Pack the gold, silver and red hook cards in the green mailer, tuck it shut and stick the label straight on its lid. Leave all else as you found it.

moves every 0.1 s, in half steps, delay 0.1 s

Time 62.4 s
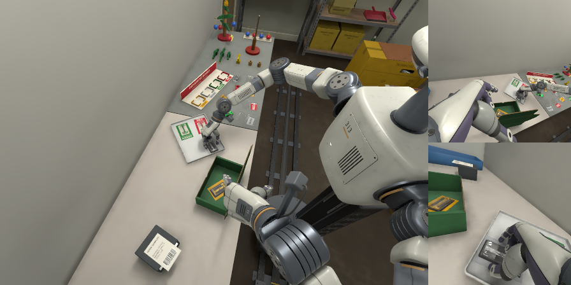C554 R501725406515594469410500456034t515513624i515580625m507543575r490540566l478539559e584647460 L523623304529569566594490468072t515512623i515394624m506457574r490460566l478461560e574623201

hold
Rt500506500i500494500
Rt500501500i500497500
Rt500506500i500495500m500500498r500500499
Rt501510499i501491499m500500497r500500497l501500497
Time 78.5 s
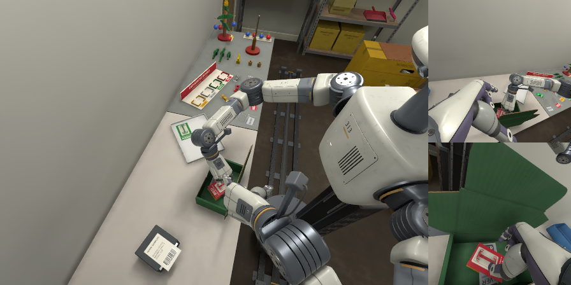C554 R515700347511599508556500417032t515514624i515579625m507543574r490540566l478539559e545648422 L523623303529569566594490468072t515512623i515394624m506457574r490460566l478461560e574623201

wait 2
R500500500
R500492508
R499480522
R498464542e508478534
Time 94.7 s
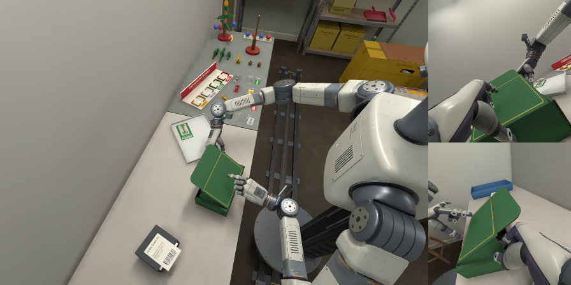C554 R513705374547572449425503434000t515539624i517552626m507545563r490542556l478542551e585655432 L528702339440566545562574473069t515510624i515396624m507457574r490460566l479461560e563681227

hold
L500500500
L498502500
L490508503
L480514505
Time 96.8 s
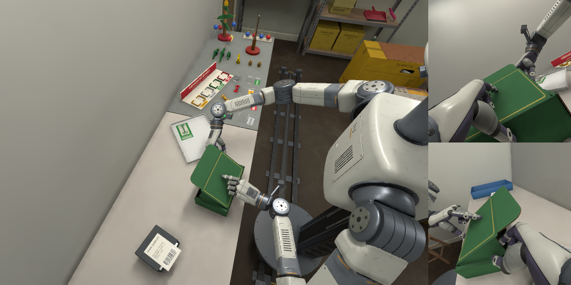C554 R513706374547572449425503434013t516526624i516565625m507543566r490540559l478540553e585655432 L522707340441568545563573473069t515510624i515396624m507457574r490460566l479461560e561681229

R490496505i499500500m500501506r500500503l501499505
R471490512t500502500r500500502l501499504
R463484524502506500500m499501503r500500502l501500504
R474482536504516500500m499500502r500500502l500500502e501480516
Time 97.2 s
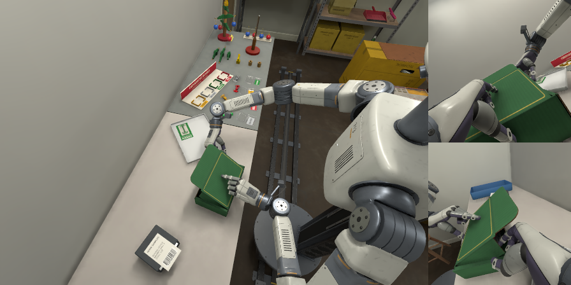C554 R510704375547572449425502434013t515527624i515567625m507543573r490540563l479539558e582654430 L522707340441568545563573473069t515510624i515396624m507457574r490460566l479461560e561681229

R495482548508528500500r500500502
R515482555508534500500m500500501r500500502
R513474551510532503500 Li500501500
R494456544517524509500
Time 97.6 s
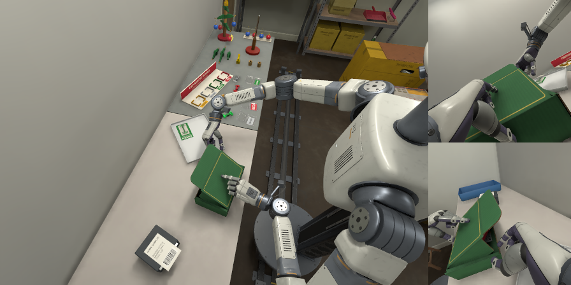C554 R509701384538574445414506449013t515527624i515567625m506543574r490540566l479539560e591650440 L522707340441568545563573473069t515510624i515396624m507457574r490460566l479461560e561682229

R467438526521510517500
R450428509525498523500
R443426491528488529500e460448494
R445430481528486530500e462446492
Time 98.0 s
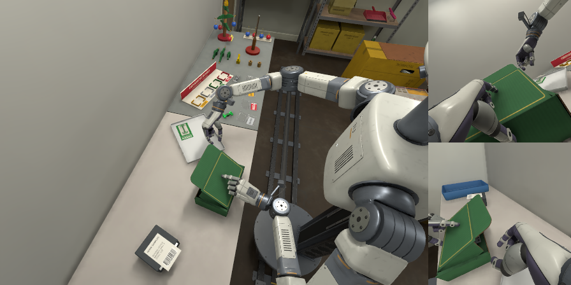C554 R502690389525585454411502455013t515527624i515567625m506543574r490540566l479539560e589641443 L522707340441568545563573473069t515510624i515396624m507457574r490460566l479461560e561682229

R455442475526484531500e467458490
R460450468526484531500
R466458464526484533500
R472464458524486533500
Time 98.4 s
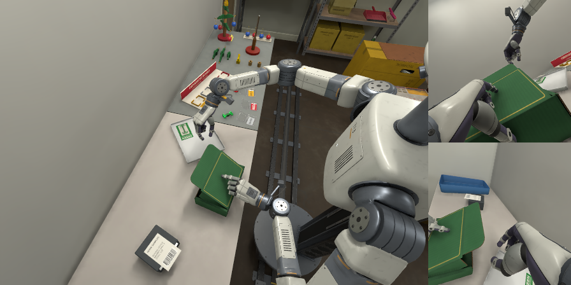C554 R493679385510596473417493445013t515527624i515567625m506543574r490540566l479539560e583634440 L522707340441568545563573473069t515510624i515396624m507457574r490460566l479461560e561682229

R475468455524486533500
R481474455522486533500
R483478455522484533500
R487482453524484531500 Li499502500
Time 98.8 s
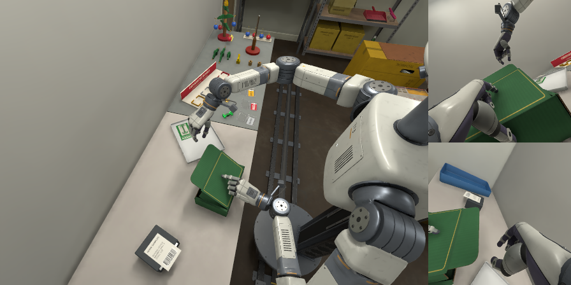C554 R487673377490599489425485436013t515527624i515567625m506543574r490540566l479539560e580630439 L522707340441568545563573473069t515510624i515396624m507457574r490460566l479461560e561682229

R487484453524484531500e483478489 Li499503501
R491486452524486531500 Li500504501
R494490456526484531500 Li500505501
R498490458526484531500 Li500506501
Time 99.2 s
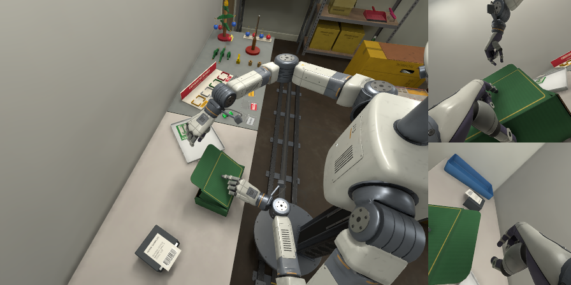C554 R484670368470595503436482425013t515527624i515567625m506543574r490540566l479539560e576627436 L522707340441567545563573473068t515510624i515398625m507457574r490460566l479461560e561682229

R498492460526484531500 Li500506502
R500494462526486531500 Li500506502
R500494468528486529500 Li500507502
R502494472530486528500
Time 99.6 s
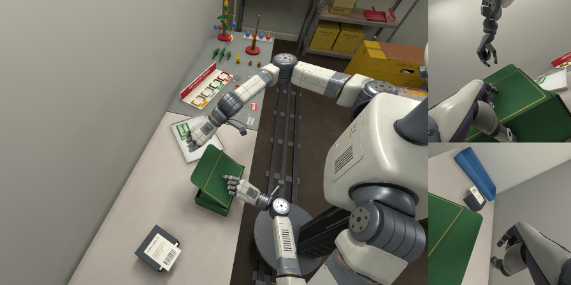C554 R483668361451586515448485416013t515527624i515567625m506543574r490540566l479539560e574627434 L522707340441567545563573473066t515510624i515401626m507457574r490460566l479461560e561682229

R505494480530486526500
R507494486530488526500
R506492492527490523500
R506494494523492517500 Li501506501
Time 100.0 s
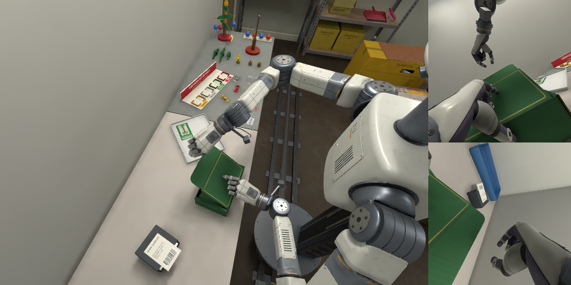C554 R483666358435571526457494410013t515527624i515567625m506543574r490540566l479539560e573627433 L522707340441567545563573473066t515510624i515402626m507457574r490460566l479461560e561682229

R502496498515496509500
hold
R500500500502500502500
Li500505501
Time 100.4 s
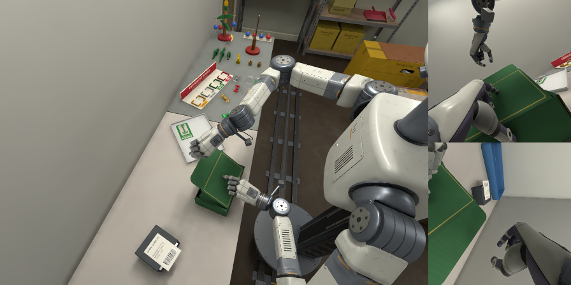C554 R484665357430564531460500408013t515527624i515567625m506543574r490540566l479539560e573627432 L522707340441567545563573473065t515510624i516402626m507457574r490460566l479461560e561682229

hold
Li500506501
hold
hold
Li500506501
Li500507501
hold
L498504500498500498500
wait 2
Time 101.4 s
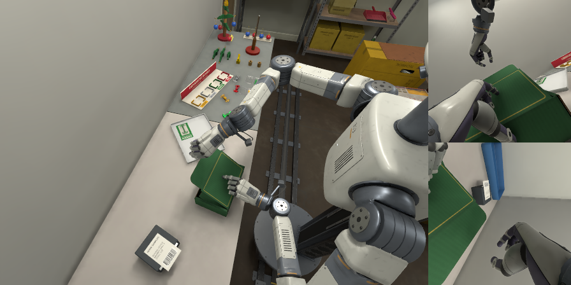C554 R484665357430564531460500408013t515527624i515567625m506543574r490540566l479539560e573627432 L522707340441567545563573473065t515510624i515404626m507457574r490460566l479461560e561682229

hold
L500504500
hold
hold
hold
hold
hold
hold
hold
hold
hold
hold
hold
Li500506501
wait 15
R498514500500500498500
R498528500498500494500
R496542502496500492500
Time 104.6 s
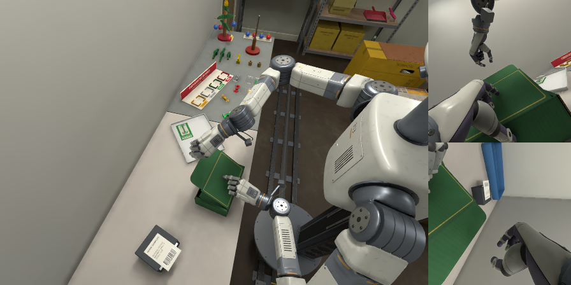C554 R484666357430565531460500408013t515527624i515567625m506543574r490540566l479539560e573628432 L522707340441567545563573473064t515510624i515405626m507457574r490460566l479461560e561682229

R496548502495500490500
R496550502497500490500
R498548500498500492500e498512494
R506542498498500494500
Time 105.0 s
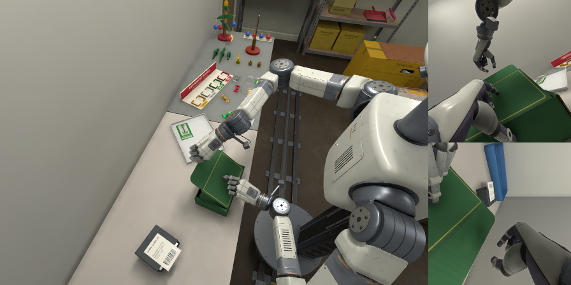C554 R483675357434570529460500408013t515527624i515567625m506543574r490540566l479539560e572632431 L522707340441567545563573473064t515510624i515405626m507457574r490460566l479461560e561682229

R516536493498500496500
R520530491498500496500
R518526493498500494500
R506522500495500490500
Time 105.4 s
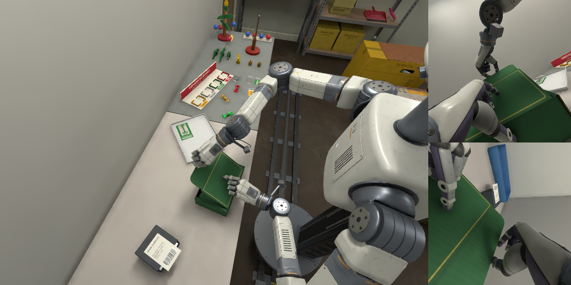C554 R486682356436572528460500408013t514527624i515567625m506543574r490540566l479539560e573635431 L522707340441567545563573473064t515510624i515405626m507457574r490460566l479461560e561682229

R498530500493498480500t502503500i501497500
R494536502488498473500t502508498i501491498m500500498r500500498l500501498
R492540500486498467500t502513497i502487497m500500497r500500497l501500497
R496546500486500463500t502509498i502490498m500500497r500500497l501500497
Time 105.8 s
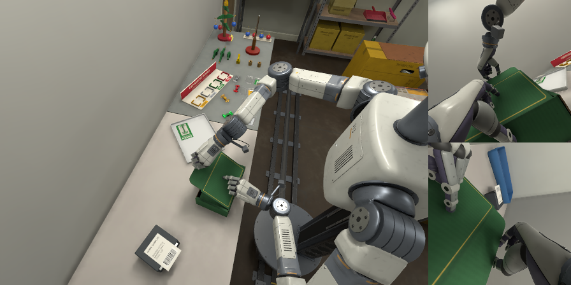C554 R485687357446581523460499408009t513531623i515565625m506543573r490540565l479539558e571632429 L523707340442568544563572473064t515512623i515409627m507457574r490460566l479461560e561682229

R498548500486500463500t502503500i501494499m500500497r500500497l501501497 Li500499500
R506550498486498463500t501497501i500499500m500500497r500500497l500500498 L498500500502500504500t499496501i499489498
R510548495484498463500t501496501i500501500m500500497r500500497l500500498 Li500487498
R516548491484498463500t501495501i500501500m500501498r500501498l500501499 L498500502502500506500t499492503i500490498
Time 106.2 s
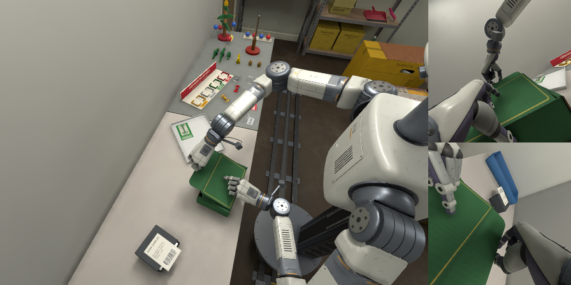C554 R485696357466593515460500409003t514535623i515562625m506543569r490540561l479540555e568632425 L523707340442568545563572473072t516517621i515403626m507457574r490460566l479461560e561682229

R519546489486498463500i500501500m500501500r500501500l500501500 L496500502502500508500t499489503
R525544487486498463500t501496501i500501500m500500502r500501502l500500501e490530472 Lt499486505
R531540484486498463500t502496501l500499502e490526472 Lt500482506
R539536480484496461500i500501500m500500503r500500502l500499502 Lt500480507
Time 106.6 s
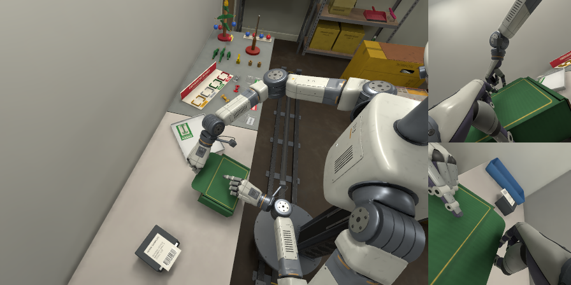C554 R487703356489599505458500409008t513532623i515565625m506544569r490541561l479540555e566638420 L524707340441567545562573472079t515521619i515396624m507457574r490460566l479461560e562682228

R541526478484496463500r500500502l500500502 Lt500479507
R537514482484498465500m500500502 Lt499482505
R537504482486498465500r500500502 Lt499485503
R527494486488498471500m500500501l501500501 Lt499486503
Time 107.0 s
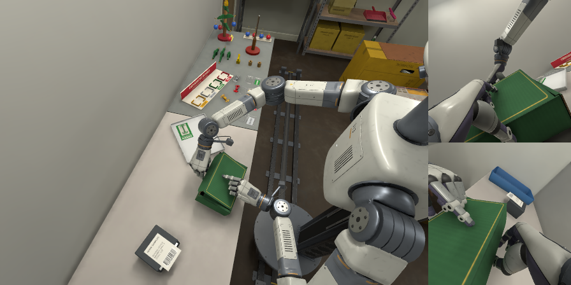C554 R495708353513599494459500409010t513530624i515566625m507544571r490541563l478540557e565643416 L523707340440566545561574473071t516511623i516394624m507457574r490460566l479461560e562682229

R517486489491496478500t503498501m500500501 L490498501500498500500i499503501
R510480491493496484500 L482500501498498496500t498491502i499505501
R506478494495496488500t504497501 L478504503493498488500t499491502i499509502m500500498r500499498l500500498
R504478494496496492500 L476508503491498484500t499493502m500500497r500500497
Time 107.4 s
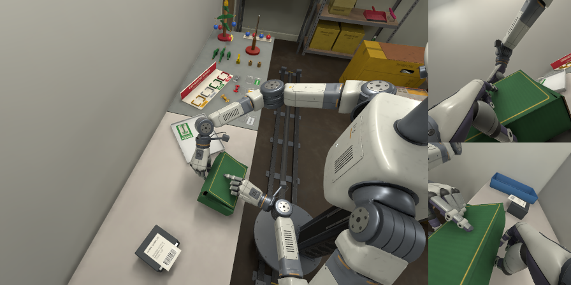C554 R496705352525596488459500409011t510531624i514569625m507543572r491541565l479540558e564643412 L524706340440566546561574473072t516512623i517393623m507457574r490460566l479461560e562682229

R500484494i501497500m500500501 L476512503491498480500t499494502i498508503m500500497r500500497l501500497
R500494494 L476516503491498478500t499497501i497507502m500500497r500500497
R500506492498496498500 L476518503489498477500t499494501i497511503m500500497l500499498
R500516492 L476520503489498477500i497510503r500499499
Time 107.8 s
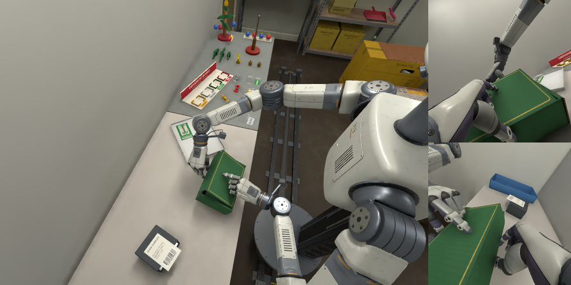C554 R495705354527595488459500409012t509530623i514571626m507543573r491541565l479540558e563643410 L523706341446571544567569471068t516508624i518393623m507457570r490460562l479461556e560681229

R498518494 L478520503489498477500t500497501m500499500
R502512494 Li498509503m500500502r500500501l500500501
Lr500500502
Lt499497500m500500502l500501502
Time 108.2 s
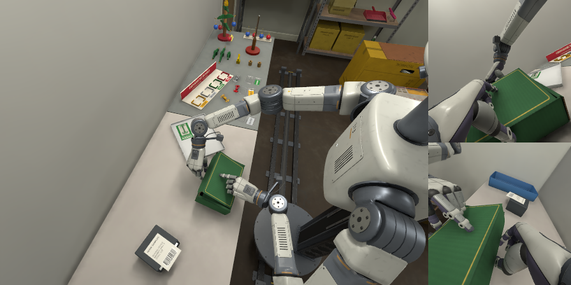C554 R493709354528595488459501409011t509531623i514571626m507543573r491541565l479540558e562645406 L521707341451577542572562469067t516508624i516394624m507456570r490459562l479460556e558680230

Lt499498500i499507502
Lm500500502r500500501
R504492494498494502500 L492514500496498494500
R498490496501492510500 L494514500498498498500i499506502l501500501
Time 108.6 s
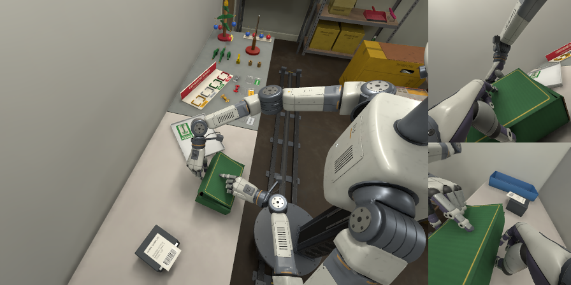C554 R493709354528595488459501409011t509531623i514571626m507543573r491541565l479540558e562645406 L521707341452577541572562469067t516508624i516395624m507457572r490459564l478461558e558680230

R492490496503490516500 L496512500500498502500r500500501
R486490501505490518500 L496510500500498506500
R484490503505492518500e499484510 L498508500502498506500
R486490503507496522500 L496506502502496508500
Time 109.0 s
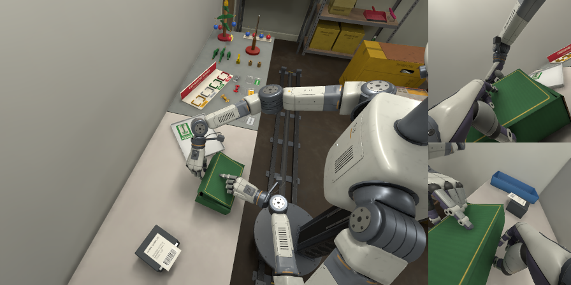C554 R491708354519598493464500407013t513528624i515568626m507543573r491541565l479540558e561643407 L521707341448574542569566470068t515509624i516395624m507457573r490459565l479461559e560681230

R490492503507498524500 L496502502503496510500
R492490502507500526500 L496500504505496512500
R490486503507500524500 L496500506505496512500
R488484503509500526500 L496500506505496510500
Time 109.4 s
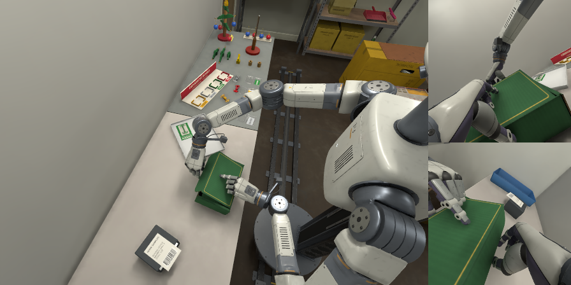C554 R488707355504600498465500406013t514528624i515567626m507543573r491541565l479540558e564641413 L521707341442569543565571473066t515509624i515400626m507457573r490459565l479461559e561683231

R488482503509500524500 L496498506502496508500
R490482505507500522500 L496498506502496506500t501502500i500496499m500500502r500501501l500500501
R492484502505498516500 L496498506
Lt502502500i500496499r500500501
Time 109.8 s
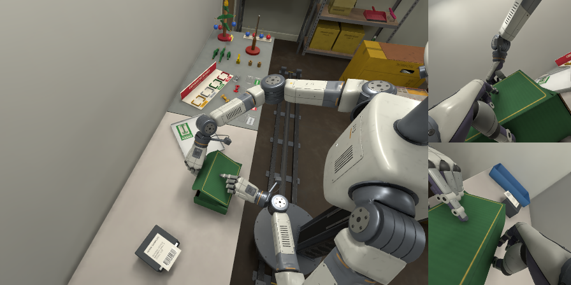C554 R485703356489599504465500406013t514528624i515567625m507543573r491541565l479540558e565638418 L520707342438566542563574476068t514511623i515399625m507457574r490460565l479461559e562684233

R498498500502500504500
R500500500
R502498500500500500500 Lt501498501
R502500500
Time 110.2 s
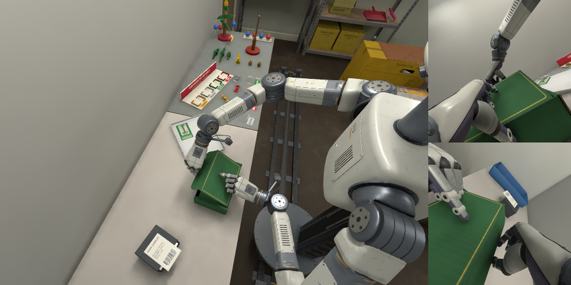C554 R484703356487599505465500406013t514528624i515567625m507543573r491541565l479540558e565638418 L520707343438566542563574476071t515513623i515396624m507457574r490460566l479461560e562685233

Lt501497501
R500502500
R498506500498500494500 L496502500498500496500
R498512502495500490500 L494502502495500490500t500496501
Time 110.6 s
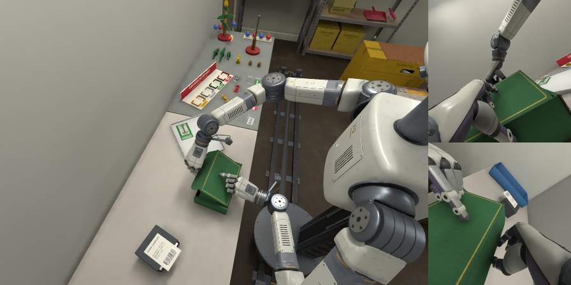C554 R484703356487599505465500406013t514528624i515567625m507543573r491541565l479540558e565638417 L520707343438566542563574476071t516512623i515396624m507457574r490460566l479461560e562684233

R498518500495500486500 L490502505495500488500
R500518500495500484500 L492502504497500488500
R506514496493500480500 L494502502498500492500
R510510495493500478500 L496502500498500494500t500496501
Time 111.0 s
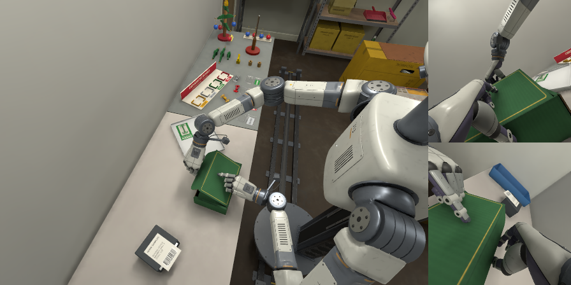C554 R484706356497600501465500406013t514528624i515567625m507543573r491541565l479540558e563641413 L519708343443572540568568474070t515512623i515396624m507457574r490460566l479461560e561684234

R514506493493500478500 L498500500t500496501
R514504495493500480500
R510500495 Lt500496501
Lt500496501
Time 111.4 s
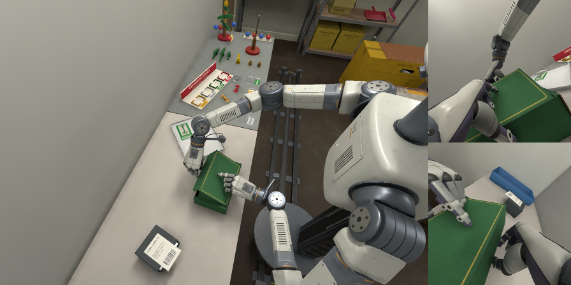C554 R487707355510599496465500406013t513528624i515567625m507543573r491541565l479540558e562643409 L519707343444573540569567474070t515511623i515395624m507457574r490460566l479461560e560684234

hold
Li500501500
Lt500496500
R496494500500498498500 L498502500500500502500
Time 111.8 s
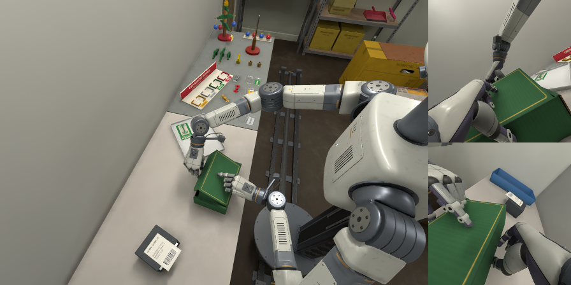C554 R487707355511599496465500406013t513528624i515567625m507543573r491541565l479540558e562642409 L519707343444573540569567474069t515510623i515395624m507457574r490460566l479461560e560684234

R490486503498498496500 L502500500502500508500i500502501
R482474505498500496500e487480483 L506500498505500514500t500495501
R480462507e487472491 L508498498505500514500
R482452505502500504500 L506498498505500512500i500502500
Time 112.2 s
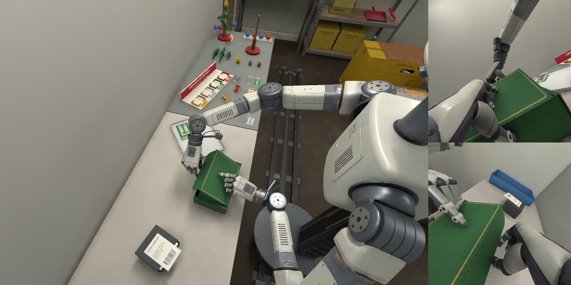C554 R485703356513599495465500406013t514528624i515567625m507543573r491541565l479540558e560639406 L519707343439568541564573475067t516509623i515396624m507457574r490460566l479461560e562685233

R486446505502500508500 L504498500505500510500t499496501i499500500
R490448505505500516500 L502498500502500508500i500499500
R494450502507500522500
R498456502512500527500
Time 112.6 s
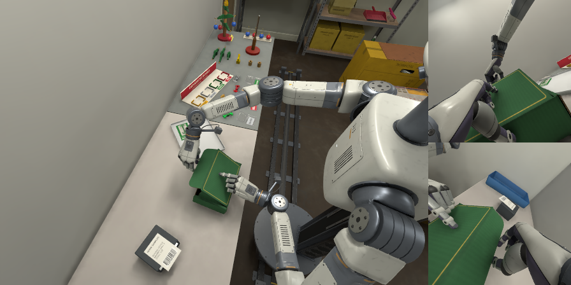C554 R482693357504600498465500406013t514527624i515567625m507543573r491541565l479540558e560634411 L520706343436564543561576477066t515508623i515396624m507457574r490460566l479461560e563685233

R496458502512500531500 Lt500496501
R500462502512500533500e519464549 Lt500496501
R510460497512500531500 Lt500501500
R526466491510500528500t501499500m499500501r500499501l500500501 Lt500505500
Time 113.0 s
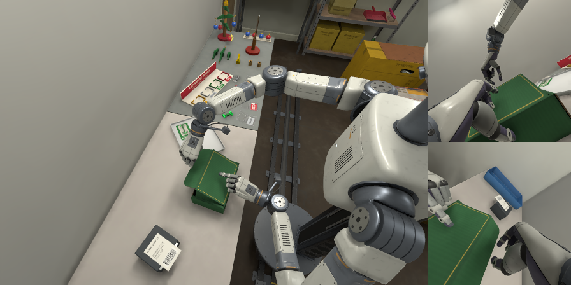C554 R482685358483598507465500406013t515527624i515567625m507543573r491541565l479540558e564627421 L520706343436564543560576477063t515505624i515397625m507457574r490460566l479461560e563685233

R537480486507500524500
R535494488505500518500t500499500m500500501 Lt500503500
R520500493
hold
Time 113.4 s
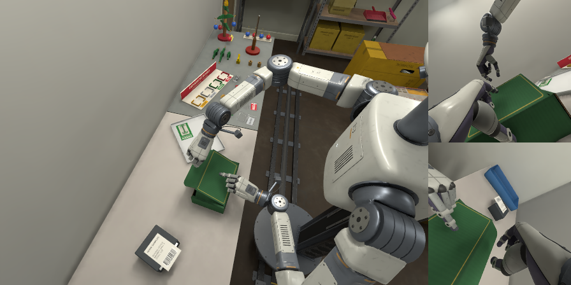C554 R487682355471595511465500406013t515527624i515567625m506543574r491540565l479540559e568623427 L520706343436564543560576477068t515510624i515397625m507457574r490460566l479461560e563685233

hold
hold
R494520502500500496500 L496502502500500496500
R486540505498498494500 L490502505498500492500
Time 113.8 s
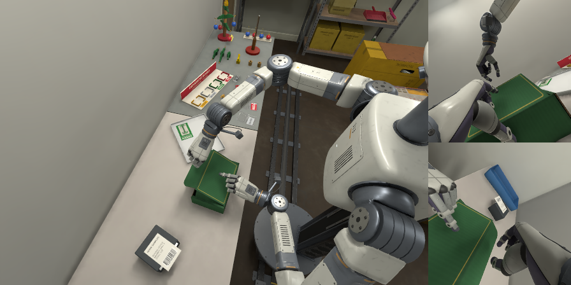C554 R487683355471595511465500406014t515527624i515567625m506543574r491540565l479540559e567624426 L520707343436564542561576477068t515510624i515397625m507457574r490460566l479461560e562685234

R482554507498498492500 L484502507497498490500e484496507
R480554507496500492500 L484502507498498492500e484496507
R490546503495500488500 L488502505498500494500e490498505
R500540500493500480500 L494502502498500496500e496500502
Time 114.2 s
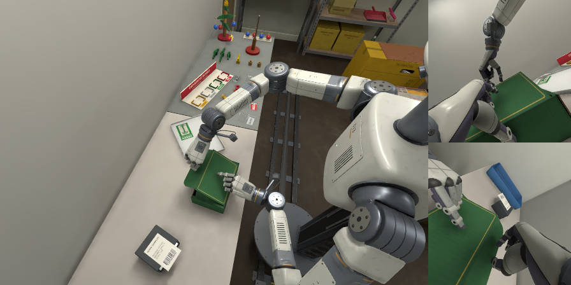C554 R484694356478597508465500406014t515526624i515567625m506543574r491540566l479540559e566631422 L517707344440569541565572476068t515510624i515397625m507457574r490460566l479461560e560685235

R506528498490500472500
R506526498488500467500
R508524498488500463500
R510522495488500463500
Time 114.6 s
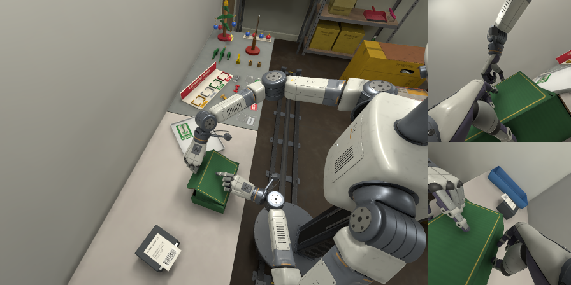C554 R486699356498600500465500406014t514527624i515567625m506543574r491540566l479540559e563636415 L517707344440569540566571476069t515511623i515397625m507457574r490460566l479461560e560684235

R514518495488500463500t501500500
R516514493488500465500
R514512495490500470500
R512510495493498476500t502501500 L498500500500500500500
